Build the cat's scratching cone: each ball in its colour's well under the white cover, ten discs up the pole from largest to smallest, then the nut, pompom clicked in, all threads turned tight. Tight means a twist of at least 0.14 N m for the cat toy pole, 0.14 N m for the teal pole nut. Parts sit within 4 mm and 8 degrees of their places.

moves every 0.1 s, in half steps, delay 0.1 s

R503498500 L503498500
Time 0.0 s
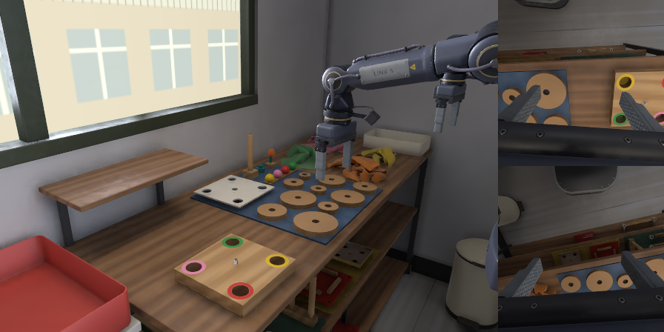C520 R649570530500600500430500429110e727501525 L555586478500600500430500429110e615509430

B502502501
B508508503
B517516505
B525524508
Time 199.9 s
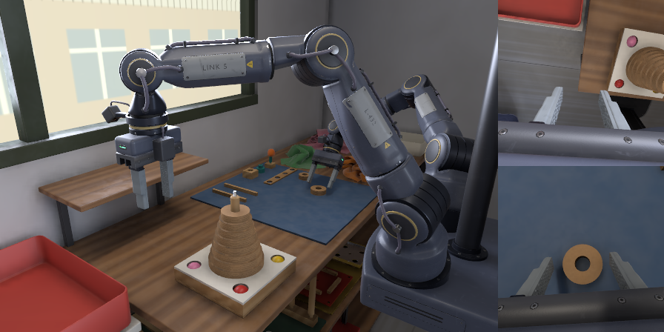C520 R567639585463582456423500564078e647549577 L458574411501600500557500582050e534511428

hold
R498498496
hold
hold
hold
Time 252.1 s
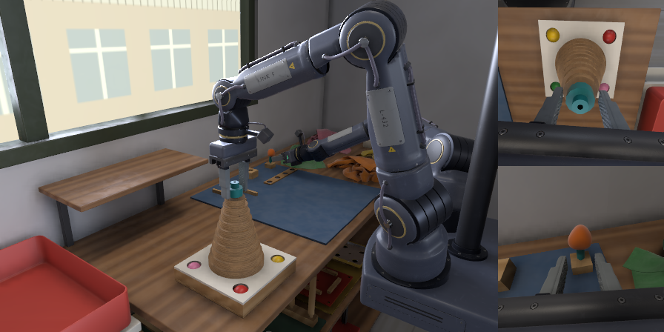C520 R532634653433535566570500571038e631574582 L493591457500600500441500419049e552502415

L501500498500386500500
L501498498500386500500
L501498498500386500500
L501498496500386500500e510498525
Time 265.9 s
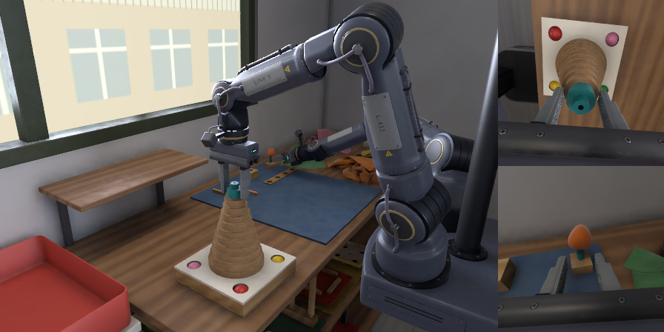C520 R532634653433535566570500571038e631574582 L493591457500600500415500553048e550503412

L501498498500388500500
L501498498499388502500
L501500498499386502500
L501500498500386500500
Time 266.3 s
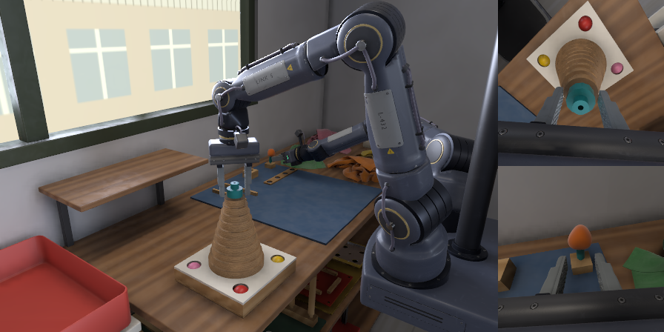C520 R532634653433535566570500571038e631574582 L493591457500600500403500476048e551502414

L501500498500386500500
L500498497500386500500
L500498497500388500500
L501498498502386501500
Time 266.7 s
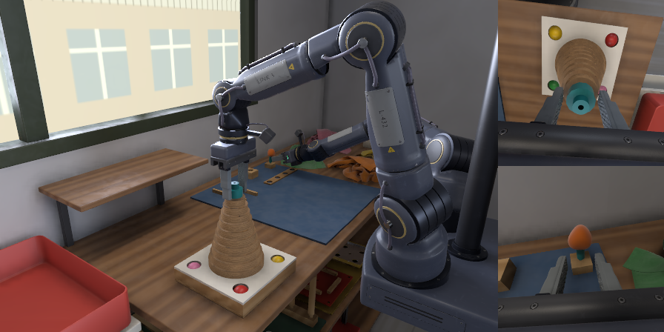C520 R532634653433535566570500571038e631574582 L493591457500600500449500414048e552502416

L501500498502388501500
L501500498500386500500
L501500498500386500500e509496526
L501498498500386500500
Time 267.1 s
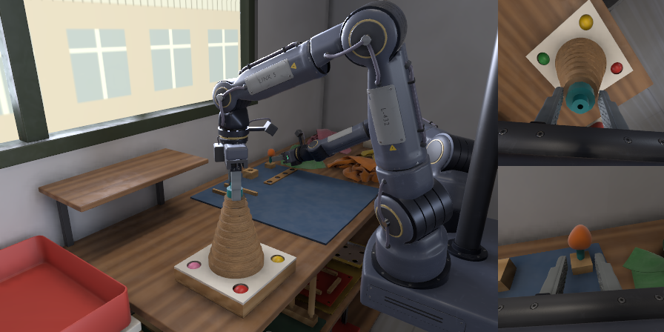C520 R532634653433535566570500571038e631574582 L493591457500600500526500403048e553502418

L503498497500386500500
L501498496500386500500
L501500498500386500500
L501500498500386500500
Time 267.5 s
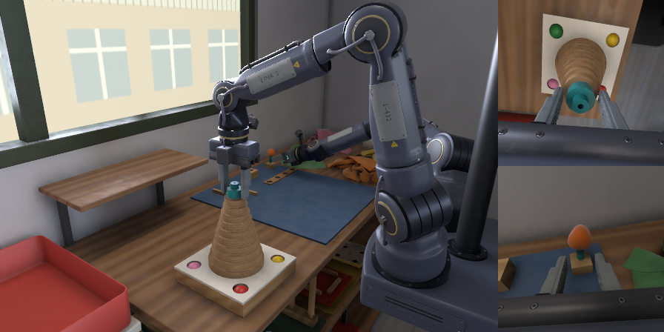C520 R532634653433535566570500571038e631574583 L493591457500600500587500452048e556501423

L501498498500388500500
L501498498500386500500
L501500498499388502500
L500500497499410502500
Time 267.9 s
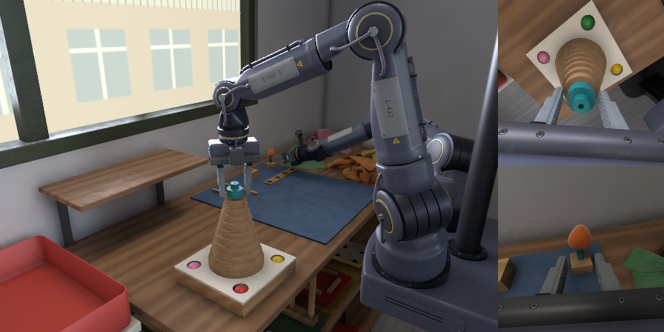C520 R532634653433535566570500571038e631574582 L493591457501600500596499529048e558501428

L500498497500456500500
L501498496500488500500
hold
L501500498500500500497
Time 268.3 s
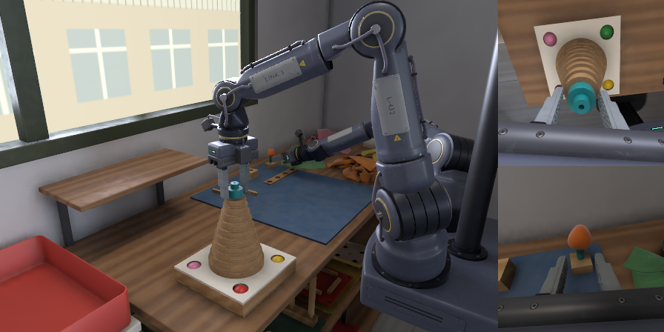C520 R532634653433535566570500571038e631574582 L493591457500600500576500565048e560501432

hold
hold
L503498497502500501497
hold
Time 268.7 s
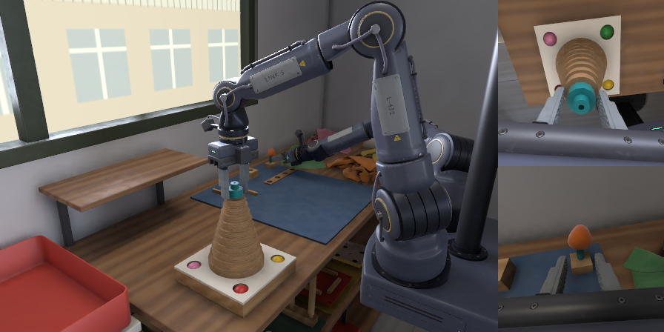C520 R532634653433535566570500571038e631574582 L493591457500600500576500565045e560501432

L501498496500500500497
L500500497
L501500498500500500497
hold
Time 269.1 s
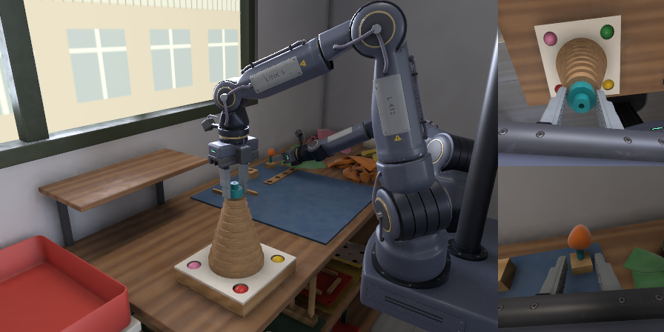C520 R532634653433535566570500571038e631574582 L493591457500600500576500565039e560501432

L500500497500500500497
hold
hold
L500500497502524501500
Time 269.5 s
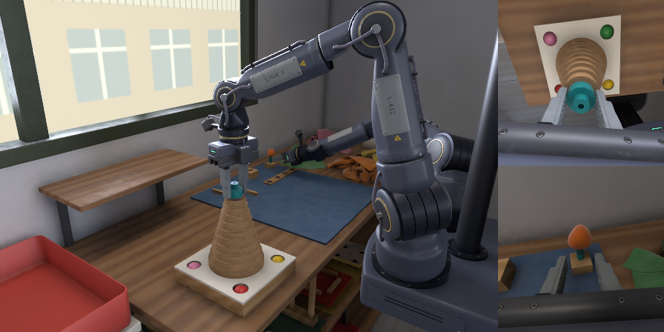C520 R532634653433535566570500571038e631574582 L493591457500600500576500565037e560501432

L500500497500568500500
L500500497500604500500
L500500497500616500500
L501500498500614500500
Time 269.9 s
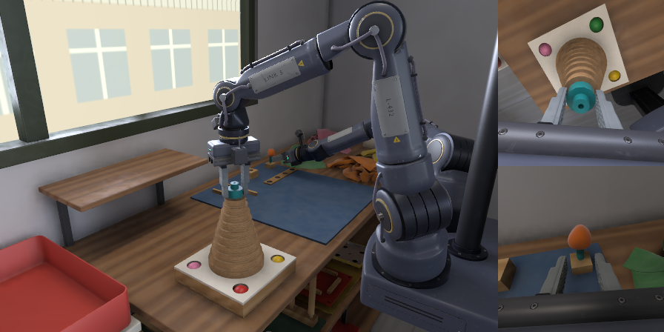C520 R532634653433535566570500571038e631574582 L493591457500600500596500529037e558501428

L501500498501616498500
L501500498501618498500
L501500498501616498500
L503500497500618500500
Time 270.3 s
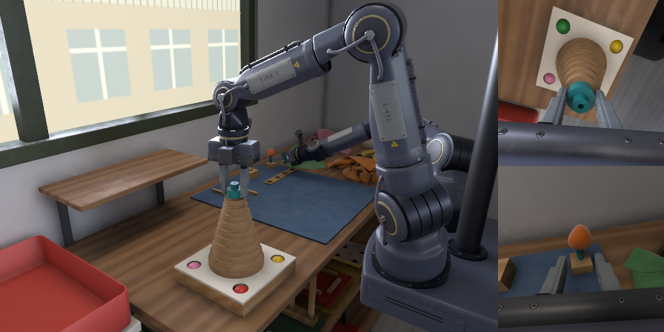C520 R532634653433535566570500571038e631574583 L492591457500600500587500450037e555501422

L503500497500616500500
L503500497500616500500
L503500497498616499500
L503500497498614499500
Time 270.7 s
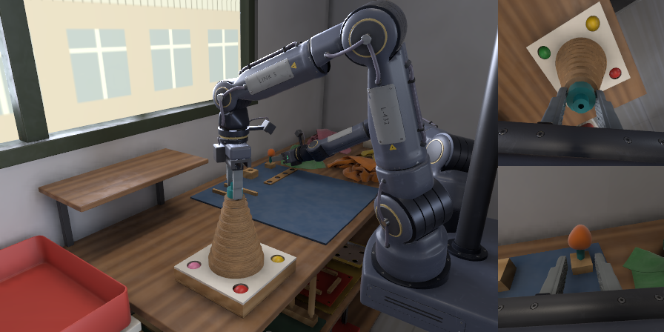C520 R532634653433535566570500571038e631574583 L492591457500600500521500402037e553501418

L503500497500616500500
L503500497500616500500
L503500497498618499500
L501500496498616499500e494502500
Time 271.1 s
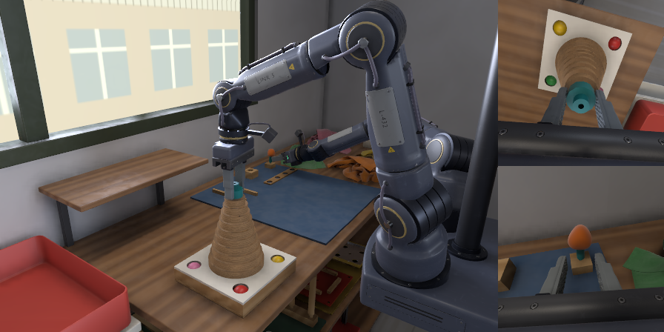C520 R532634653433535566570500571038e631574583 L492591457499600500443500418037e552502415

L501500496500614500500
L501500496500614500500
L501500496500616500500
L501500496500602500500
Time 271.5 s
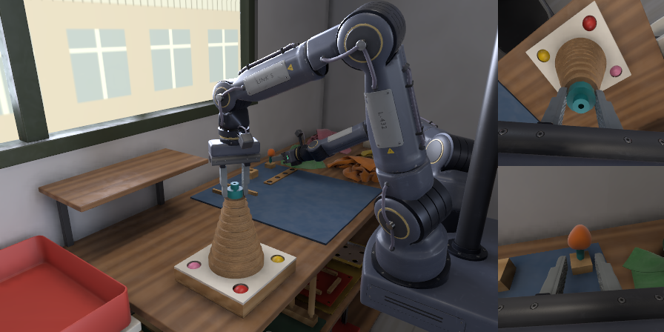C520 R532634653433535566570500571038e631574583 L493591457500600500401500486037e551502413

L501500496500582500500
L501500496500562500500
L500500497500556500500
L501500498500554500500
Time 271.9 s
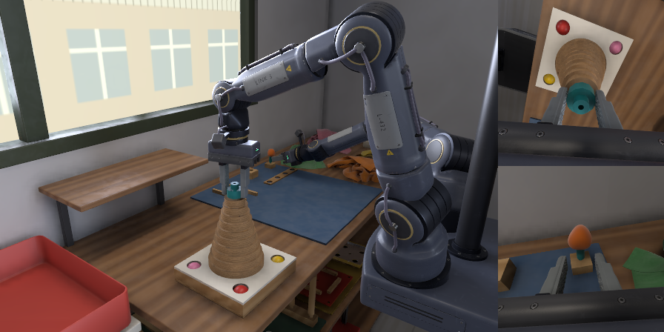C520 R532634653433535566570500571038e631574582 L493591457500600500410500544038e550503412

L503500500500556500500
L501500498500544500500
L501500498500524500500
hold
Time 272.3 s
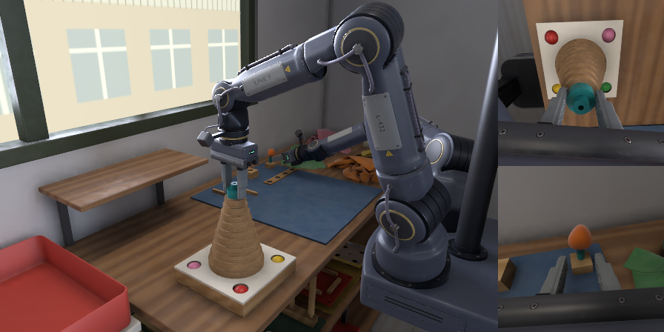C520 R532634653433535566570500571038e631574582 L492591457500600500431500573038e549503411

L501500498500502500497
L503500497500500500500
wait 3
L501500498500500500497
hold
hold
L501500498500516500493
L501500498500532500500
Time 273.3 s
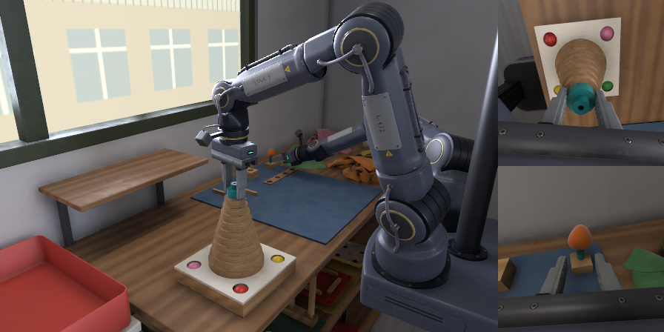C520 R532634653433535566570500571038e631574582 L492591457500600500434500575037e549503411

L503500497500540500500
L503500497500542500504
L501498498500544500500
L501498498500540500500
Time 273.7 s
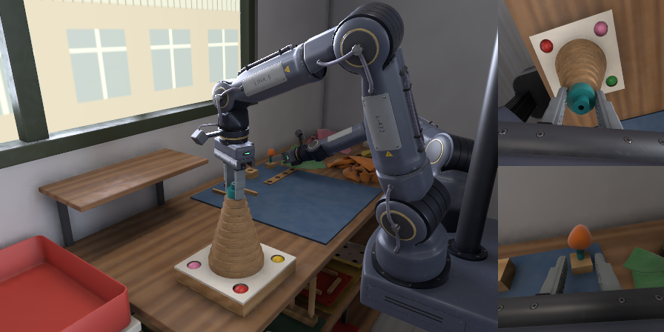C520 R532634653433535566570500571038e631574583 L493591457500600500452500588038e549503411

L501498496500526500500
hold
L501498498500504500500
hold
